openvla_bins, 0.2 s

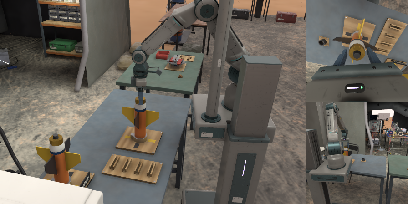R -61 -14 1476, -2 88 47, 10 47 -88, 63. Base. Camera 1685, 3 -88 -47

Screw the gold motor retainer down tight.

128 128 128 129 108 117 145 128 128 128
